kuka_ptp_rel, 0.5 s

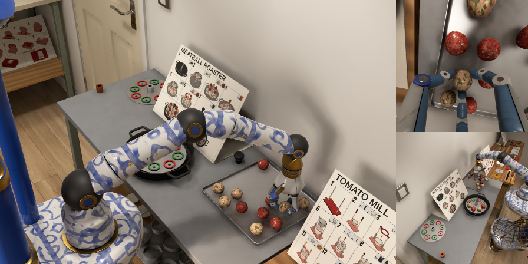R joints 10 63 -22 55 23 66 -107, 641 -204 38, -1 2 -100, 24 97 2, 34, tips 0 -24 146, 22 13 146, -22 13 146. Torso joints 515. Base. Camera -266 -990 1235, 46 65 -61, 81 -58 0

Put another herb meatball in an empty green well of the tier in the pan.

PTP_REL {A1 -10.53, A2 -15.18, A3 -0.30, A4 23.50, A5 -2.23, A6 -7.71, A7 1.52}
GRIP(18.4)
SET_thumb({thumb_x 0.0, thumb_y 2.7, thumb_z -1.1})
SET_index({index_x -3.5, index_y -2.5, index_z -1.2})
SET_middle({middle_x 2.8, middle_y -1.1, middle_z -1.4})
